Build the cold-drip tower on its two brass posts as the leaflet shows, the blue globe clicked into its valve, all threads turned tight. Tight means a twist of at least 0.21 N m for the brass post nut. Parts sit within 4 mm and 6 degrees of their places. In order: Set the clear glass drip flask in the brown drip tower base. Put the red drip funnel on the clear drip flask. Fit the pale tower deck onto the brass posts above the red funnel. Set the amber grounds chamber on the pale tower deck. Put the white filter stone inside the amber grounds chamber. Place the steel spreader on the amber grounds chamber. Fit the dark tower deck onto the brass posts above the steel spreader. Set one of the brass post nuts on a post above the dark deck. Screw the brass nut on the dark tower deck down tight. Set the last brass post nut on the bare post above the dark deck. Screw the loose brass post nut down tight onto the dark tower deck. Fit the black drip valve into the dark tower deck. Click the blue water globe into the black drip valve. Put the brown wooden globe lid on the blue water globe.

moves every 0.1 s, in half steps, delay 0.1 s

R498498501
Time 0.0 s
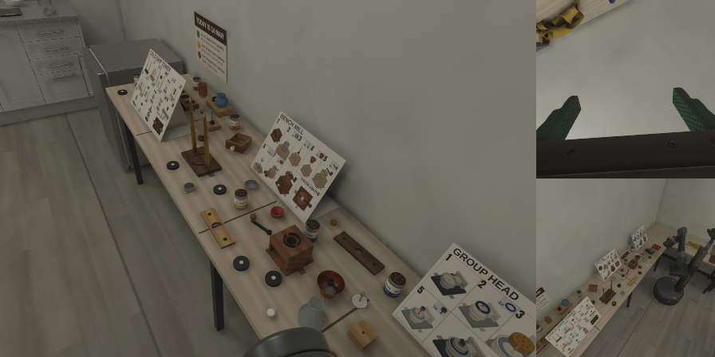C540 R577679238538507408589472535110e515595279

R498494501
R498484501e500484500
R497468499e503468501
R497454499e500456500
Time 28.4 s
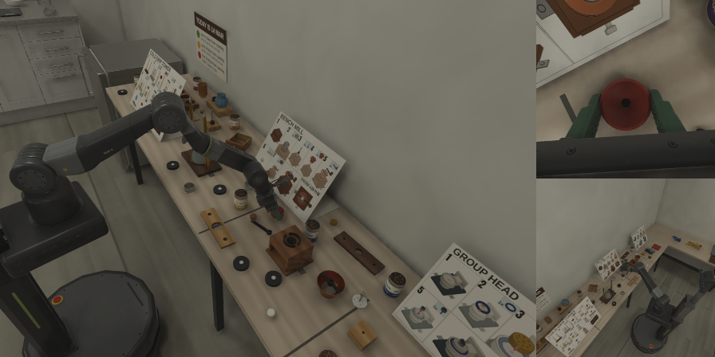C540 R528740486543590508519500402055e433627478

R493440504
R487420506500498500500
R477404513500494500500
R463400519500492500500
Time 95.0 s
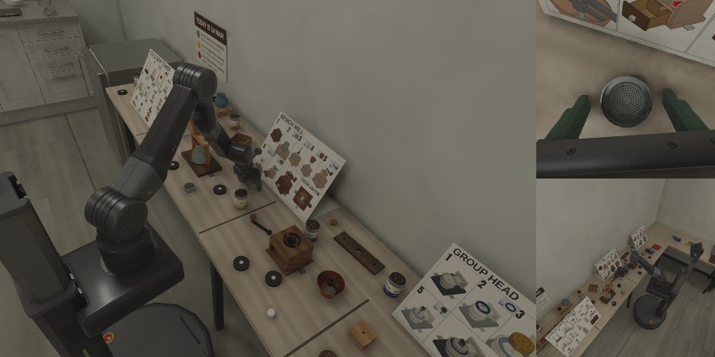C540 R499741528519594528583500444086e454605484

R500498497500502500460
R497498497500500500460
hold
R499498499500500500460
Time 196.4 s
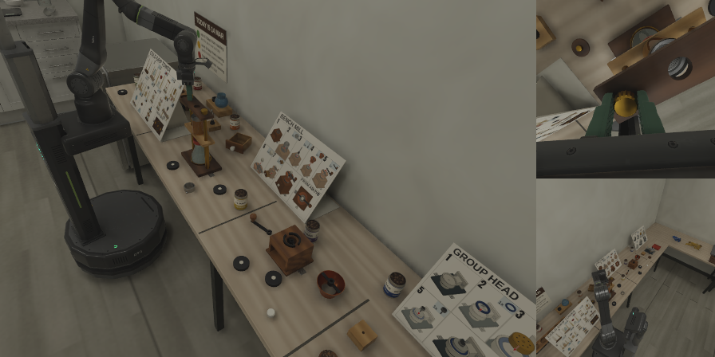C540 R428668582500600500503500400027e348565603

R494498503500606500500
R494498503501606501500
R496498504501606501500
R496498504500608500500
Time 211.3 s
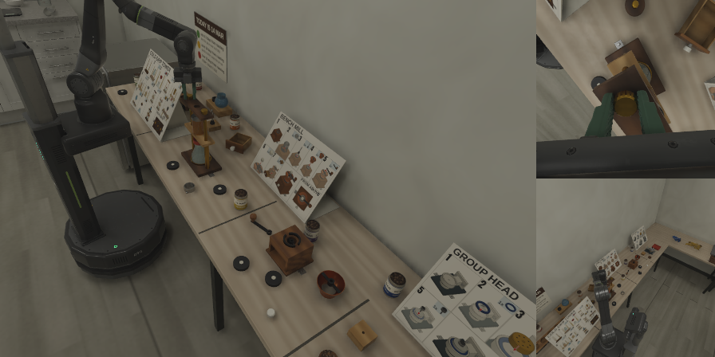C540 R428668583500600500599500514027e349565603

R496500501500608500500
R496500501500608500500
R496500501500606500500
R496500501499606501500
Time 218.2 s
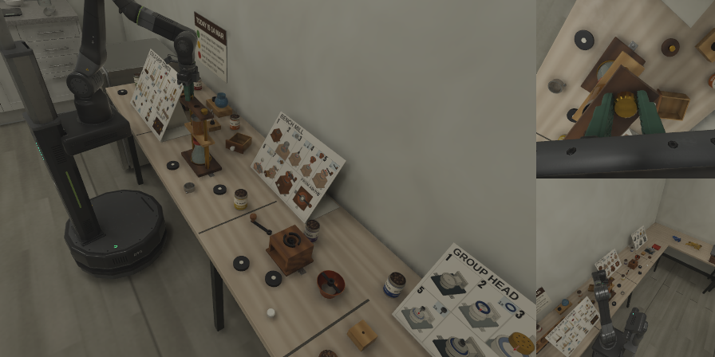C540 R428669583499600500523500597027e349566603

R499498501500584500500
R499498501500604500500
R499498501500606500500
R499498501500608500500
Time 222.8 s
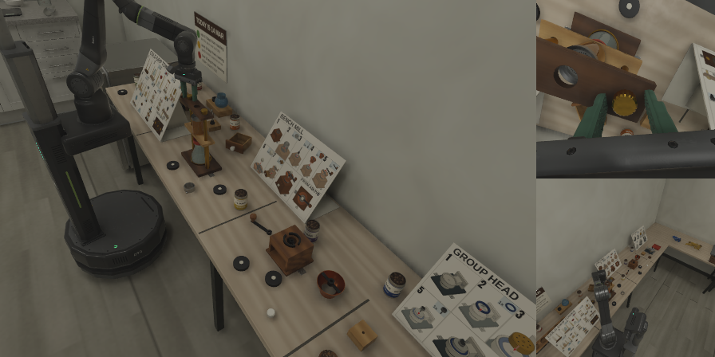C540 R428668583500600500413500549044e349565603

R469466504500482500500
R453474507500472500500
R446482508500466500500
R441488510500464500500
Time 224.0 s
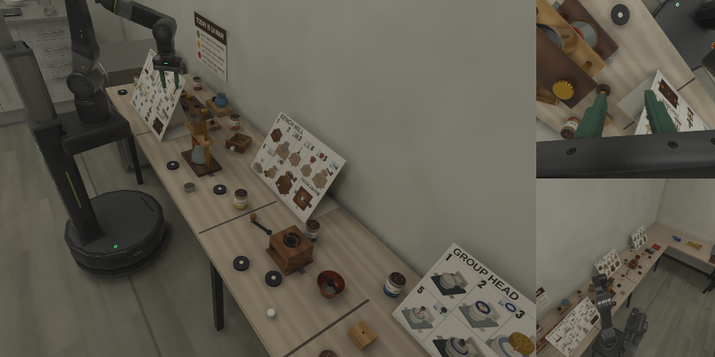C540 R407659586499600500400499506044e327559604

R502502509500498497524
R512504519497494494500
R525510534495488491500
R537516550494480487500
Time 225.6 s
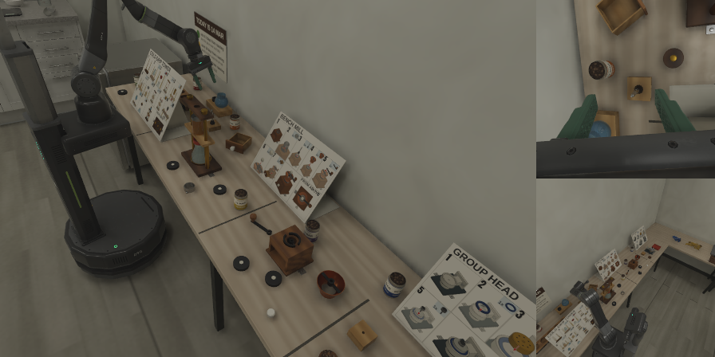C540 R440678639535594495423526442068e347566623

R498538596490474498500
R495538596490474498500
R492536596489474499500
R491538594489474502500
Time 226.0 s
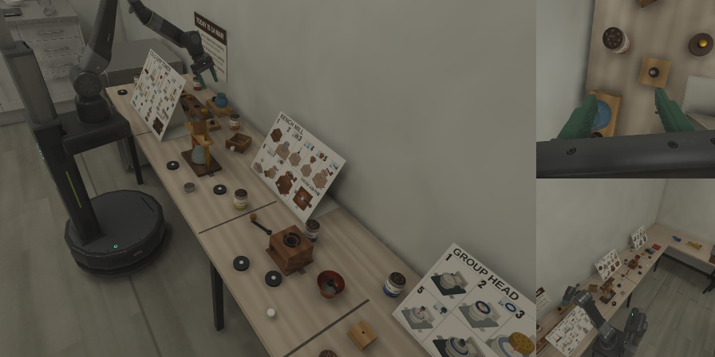C540 R440686660537593494436521426068e353572635

R491540594488474505500
R491540594487472506500
R489542593487474506500
R491546592487474506500
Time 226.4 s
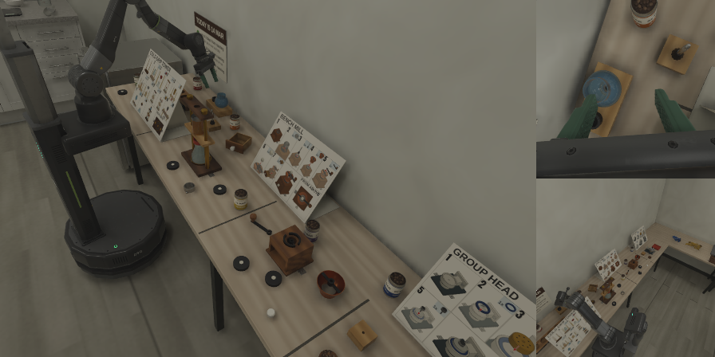C540 R438695680535593492451511413068e357579648

R491550589487478506500
R491556586490482504500
R492556577494488503500
R494554565499494501500
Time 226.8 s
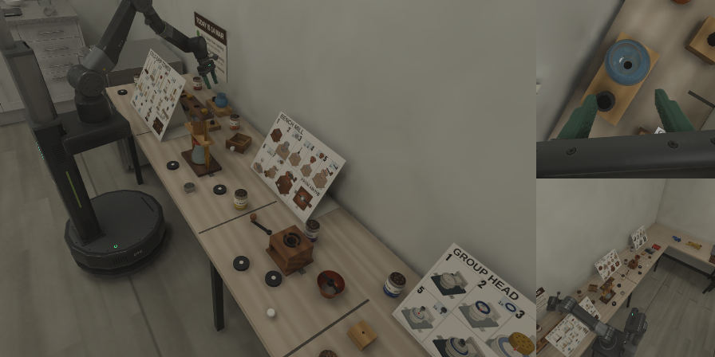C540 R437707699533594489465501406068e360591663

R495544548500496500500
R495530534
R498514518500498500500
R500506506
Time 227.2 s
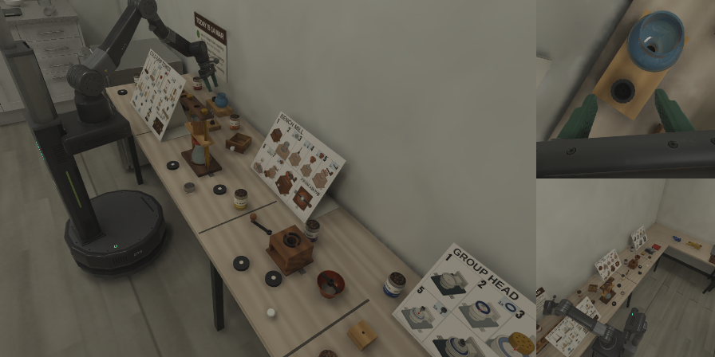C540 R436715709533594489467500406068e362600672

R500500500
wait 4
R499498496
hold
R500498497
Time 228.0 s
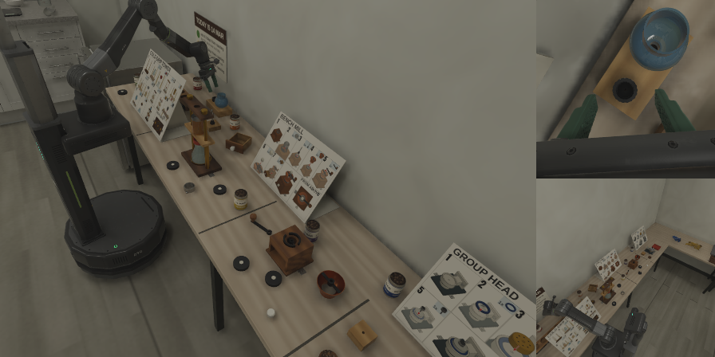C540 R436716710532594489467500405068e362601672

hold
hold
R501510499
R503522500
R506538500
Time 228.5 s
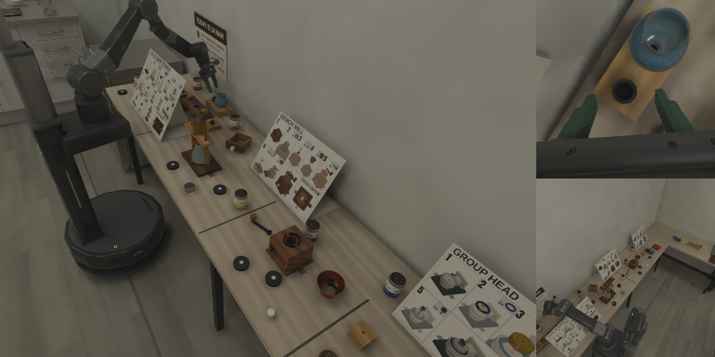C540 R436717709532594489467500405068e363601672

R507548499
R506550497
R504546499
R501536499
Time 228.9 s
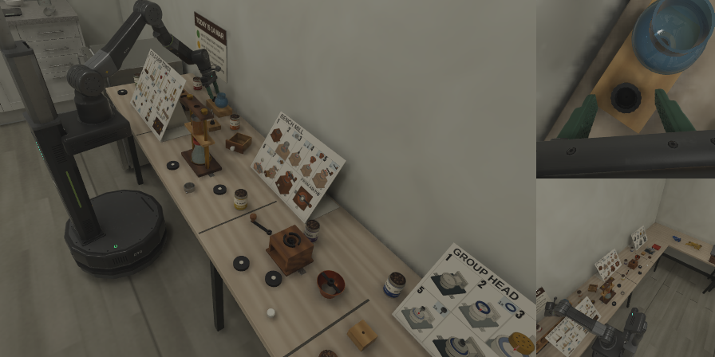C540 R438726710532594489467500405068e366608675

R500524497
R499512499
hold
hold
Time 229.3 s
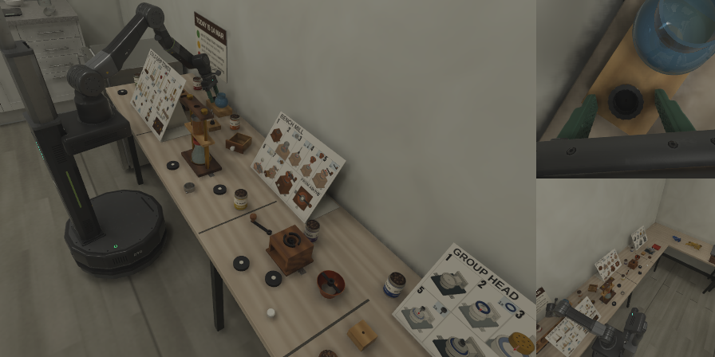C540 R438732710532594489467500405068e368612677

hold
R499498499500500500460
R499498499500500500460
R499498499500500500460
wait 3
R500498497500500500460
R500498497500500500461
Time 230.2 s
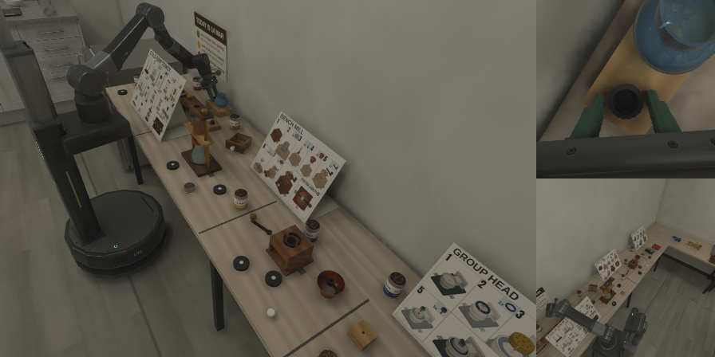C540 R438732710532594489467500405049e368612677

hold
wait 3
R499490499
R499474499
R499450499
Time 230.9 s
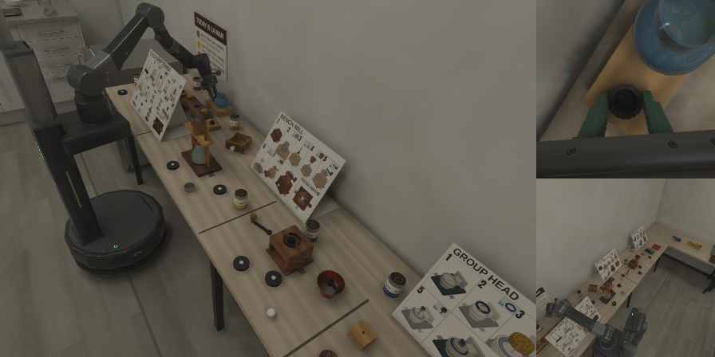C540 R438732710532594489467500405038e368611677

R499426499
R498408489503500497500
R499398474508500490500
R498402453508498488500
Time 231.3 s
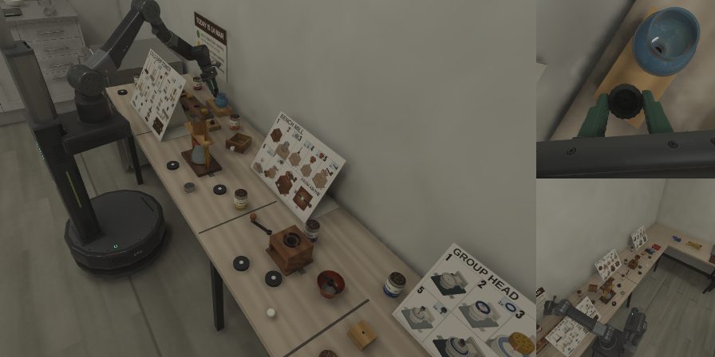C540 R438717709533594490467501405038e364602672

R496412433506498492500
R495426416502498496500
R491438406499498499500
R490448402499496501500
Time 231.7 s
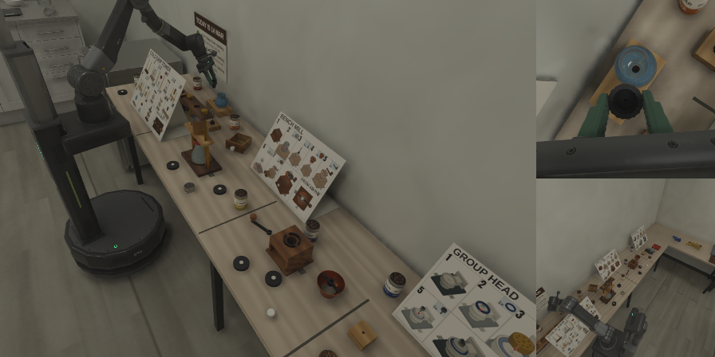C540 R438699696539592494469507405038e357586658

R490452399497498503500
R489454395496498504500
R487454396496498504500
R487454396496498504500
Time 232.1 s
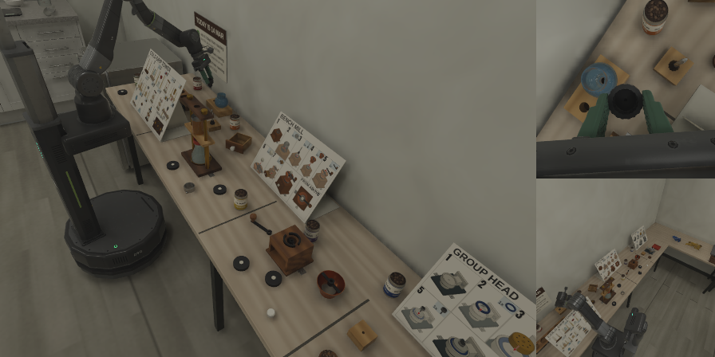C540 R436688675538592494471505404038e352575644

R487456396496498504500
R487458396496498504500
R486458397497498503500
R484456399498498504500
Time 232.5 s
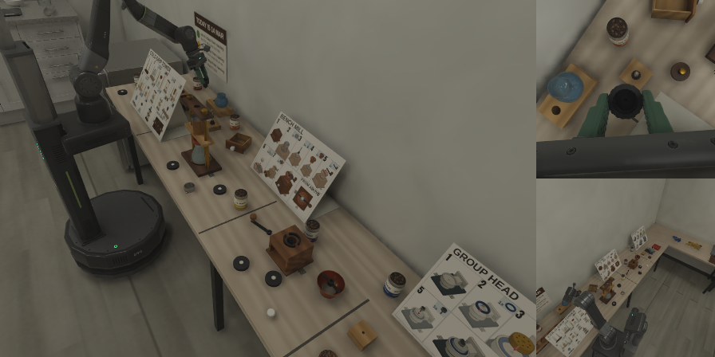C540 R433679652535593492473502404038e345567630

R483456397498498504500
R479458395
R477460397499498501500
R473460398
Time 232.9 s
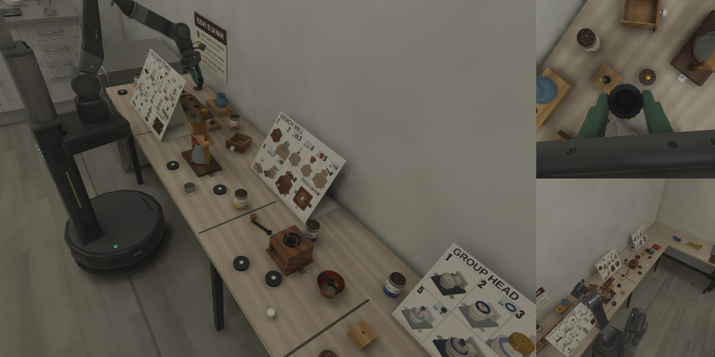C540 R430671633533594492475501403038e337562618

R471460399499498501500
R470460401
R470462398499498499500
R473464398499498499500
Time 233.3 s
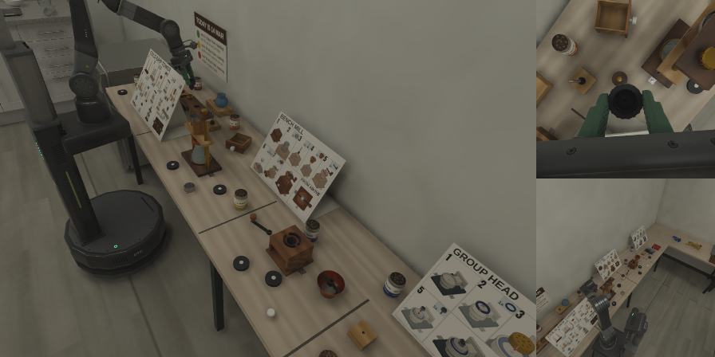C540 R425663611533594493476501403038e326559609

R474464397499498501500
R483468397499498501500
R496476394
R519488405497498500500
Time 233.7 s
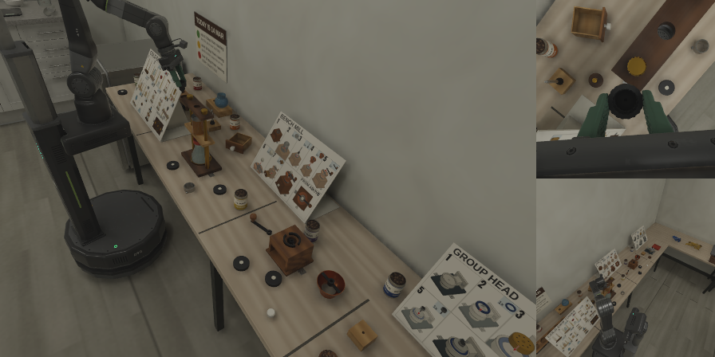C540 R419655586533594493478501402038e318558605

R549502429
R569512454
R575516470500500500500
R565514482
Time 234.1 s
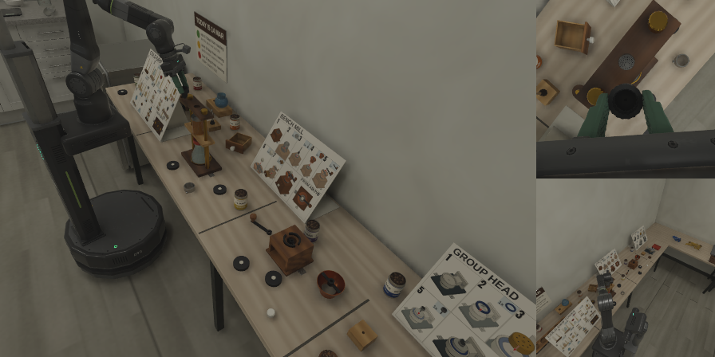C540 R427654570533594493479500402038e329560602

R547510490
R527506494
hold
hold
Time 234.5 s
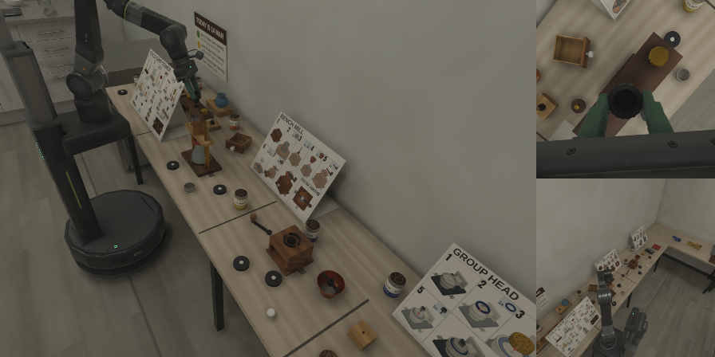C540 R438657567533594493479500402038e340562600

hold
R499498501
R499500501
R497508503
R494516503
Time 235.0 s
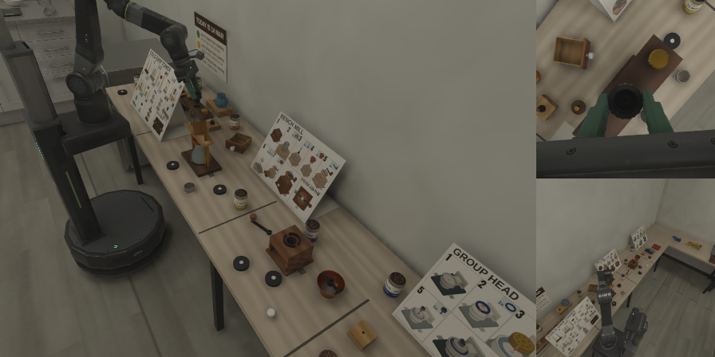C540 R439657567533594493479500402038e340563600

R494518503
R497518503
R499520501
R499520501
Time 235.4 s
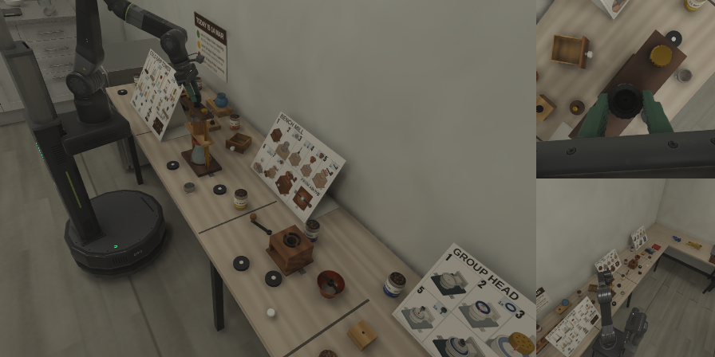C540 R438661567533594493479500402038e342563600

R499518501500500497500
R497518500
R497518500
R499516501
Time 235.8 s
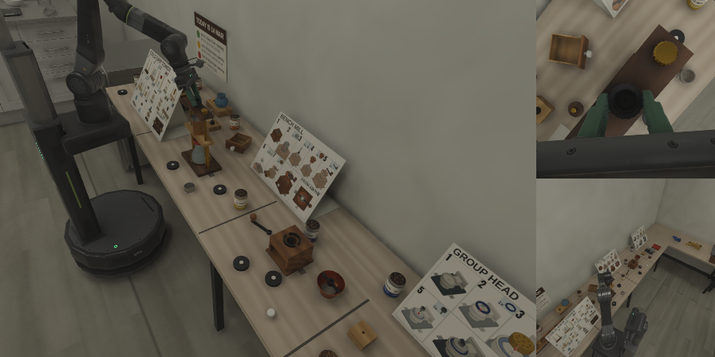C540 R438665567534594493479500402038e343564599

hold
R499502501
hold
hold
R499502501500500500517
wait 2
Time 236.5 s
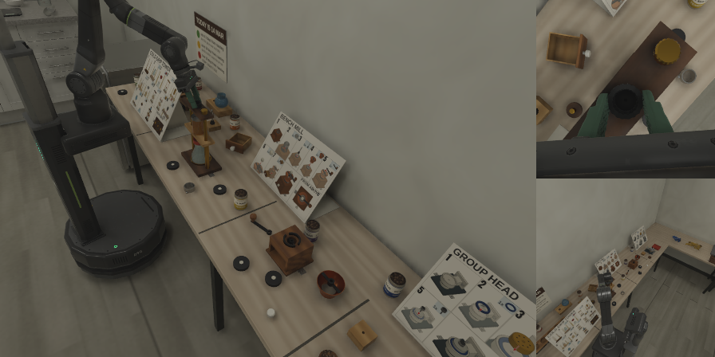C540 R438667567534594493479500402038e344564599

hold
hold
hold
R496490501
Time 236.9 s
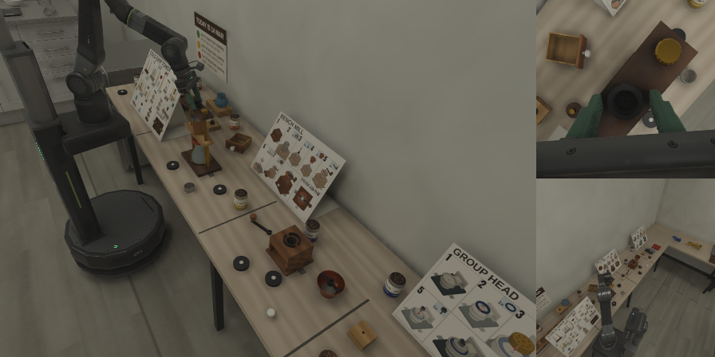C540 R438668567534594493479500402055e345564599

R491476502
R476468506
R454466512
R435472515
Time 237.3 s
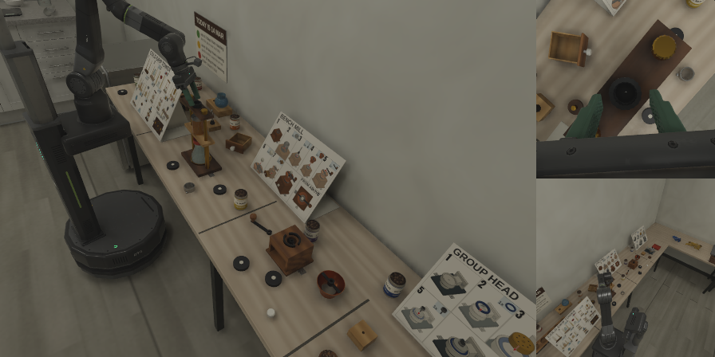C540 R436664568534594493479500402055e341563600

R425478519
R432486518
R450492513
R471496507
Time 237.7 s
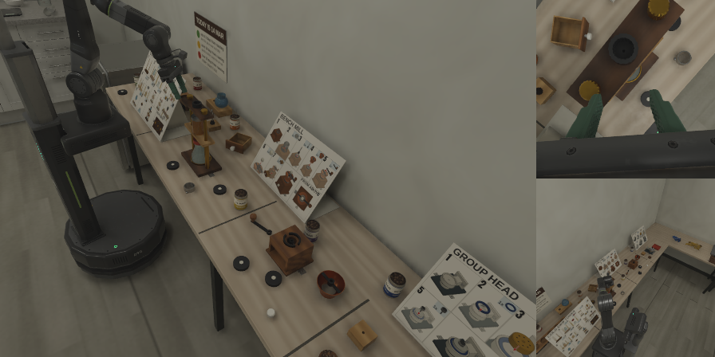C540 R421659571534594493479500402055e326559602

hold
hold
hold
hold
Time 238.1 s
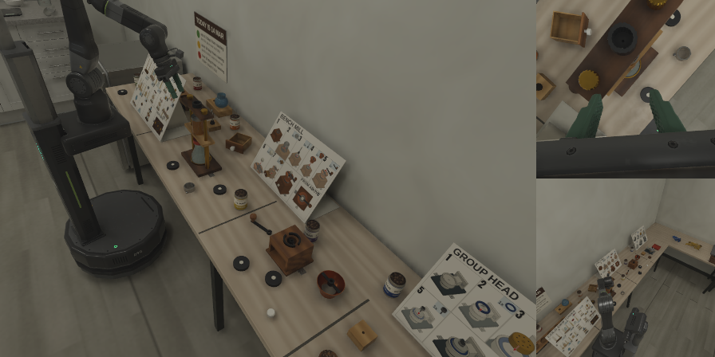C540 R419659572534594493479500402055e323558603

R497498503
R498500504
R498500504
hold
hold
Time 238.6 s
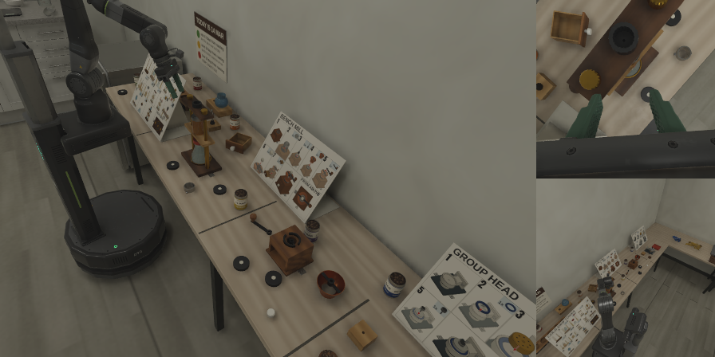C540 R419659572534594493479500402055e323558603

R499498517500496503522
R501498534500494503500
R504498558500490503500
R504500577501486504500
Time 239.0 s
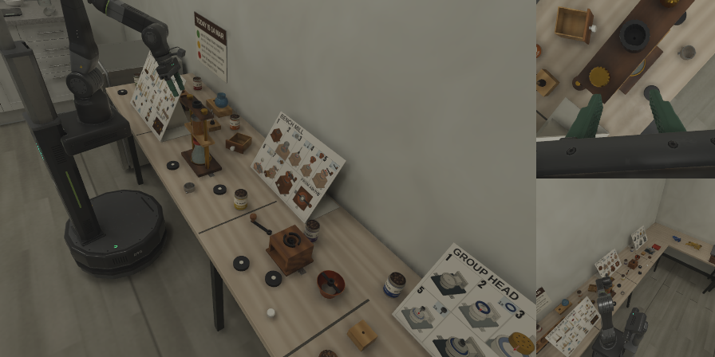C540 R419659577533594494482500402061e323558603

R509502594501482504500
R512506603500480503500
R517514606501478501500
R523524603501478501500
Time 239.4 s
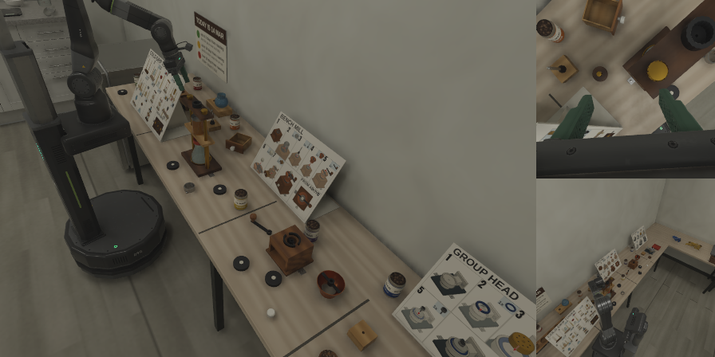C540 R421660597531595498496499400077e323558606

R527534599500478500500
R527540596501478499500
R528542594503478500500
R526542595503480500500
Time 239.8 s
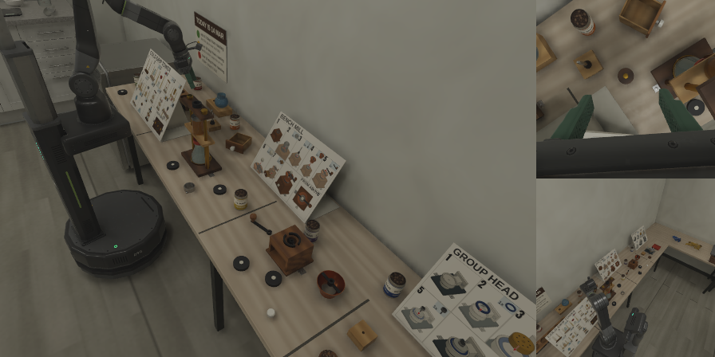C540 R427667618530595503512500401077e331560611

R526544595501480499500
R522544593500480500500
R520544595501478501500
R519544593500478503500
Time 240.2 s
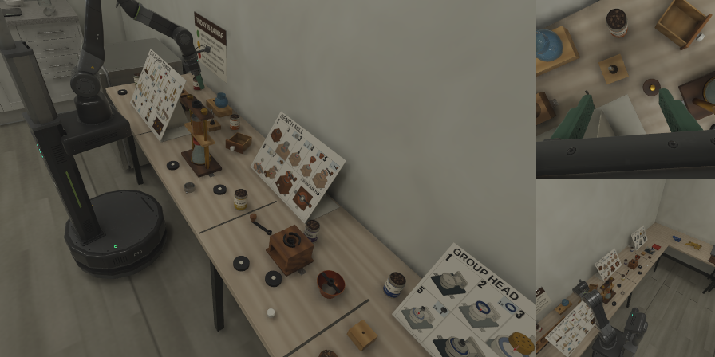C540 R433677638529595508527500404077e342564619

R519546593498480507500
R518546592495480512500
R515546591490480519500
R514544590489480523500
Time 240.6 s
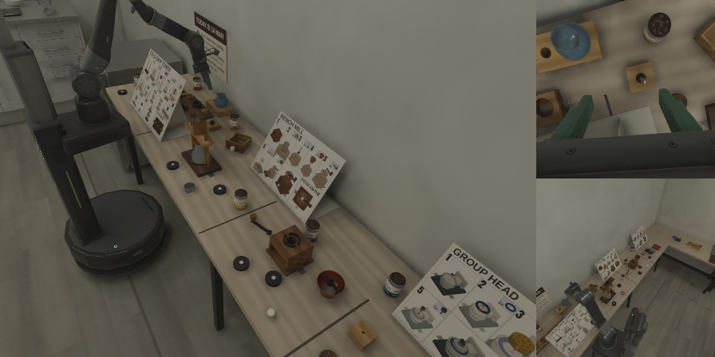C540 R437687658521597509541499409077e354571630

R514544590489480523500
R514542587490482522500
R513538577492488515500
R512532567495494510500
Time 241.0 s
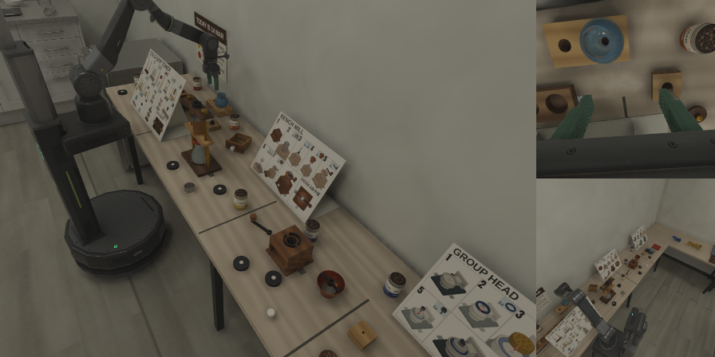C540 R441696677503600502553500415077e367584645

R509524549498496504500
R507516532
R501506516
R500500506500500500500
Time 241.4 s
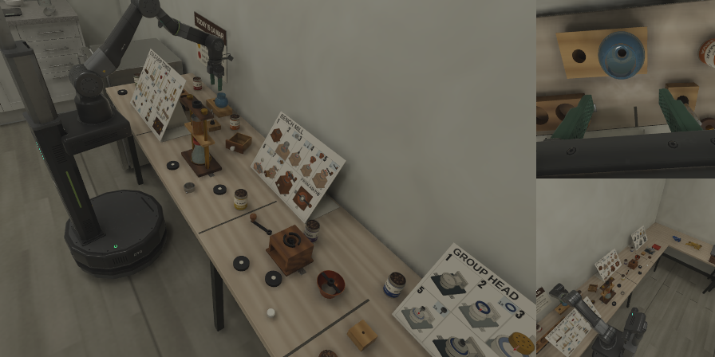C540 R443702687500600500555500417077e372593653

hold
hold
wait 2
R497498497
hold
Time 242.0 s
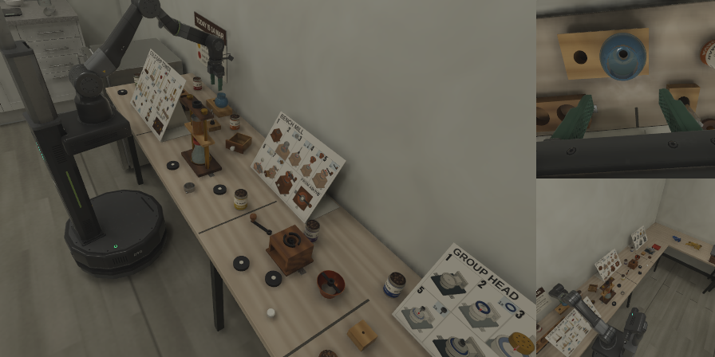C540 R443702687500600500555500417077e372593654

R497498497
hold
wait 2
R505508506
R515518514
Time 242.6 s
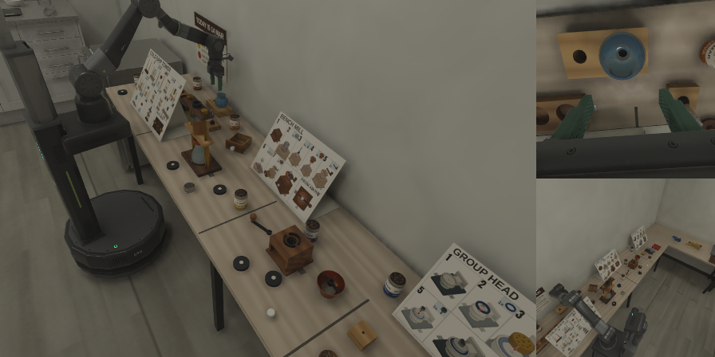C540 R443701687500600500555500417077e372593653

R523534520
R527544521
R519550515
R510548508
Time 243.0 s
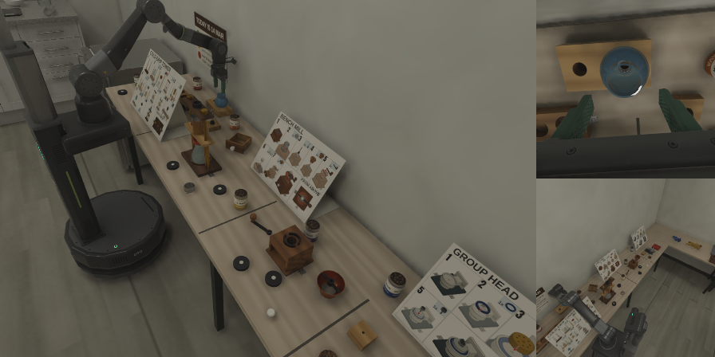C540 R448708691499600500555500417077e377600657

R501540501
R497530500
R497516500
hold
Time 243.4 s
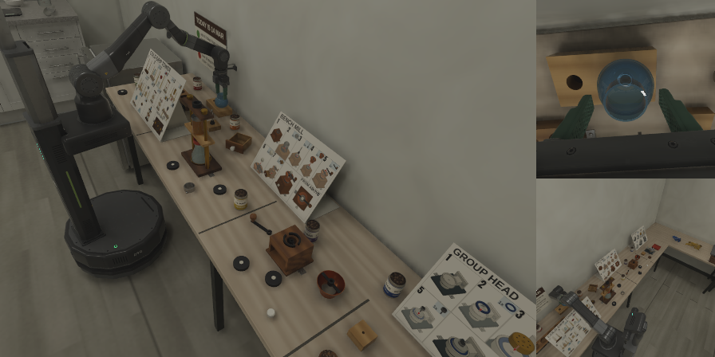C540 R449717692500600500555500417077e380606660

hold
R499498499501500499460
R499498499501500499460
R499498499500500500460
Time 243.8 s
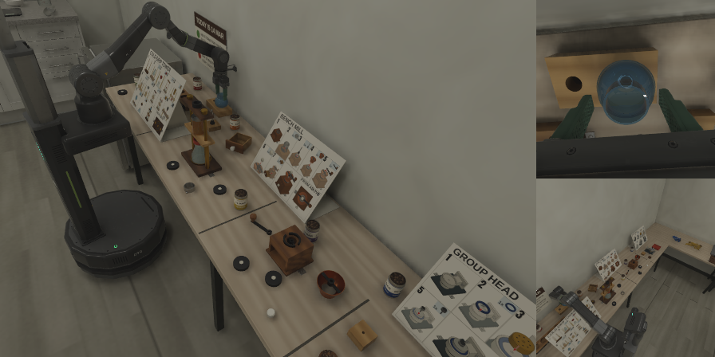C540 R449718692500600500555500417077e380606660

R499498499500500500460
R497498500500500500460
R497498500500500500490
R499498499500500500490
R499498499500500500490
R499496499
R497482500
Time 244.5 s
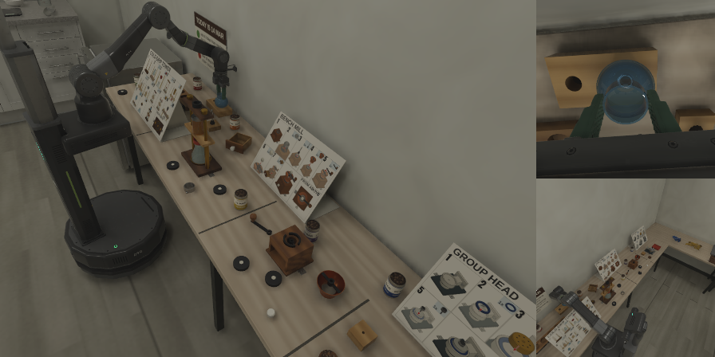C540 R449718692500600500555500417049e380606660

R497462500
R497436500
R496416501
R484402506500498500500
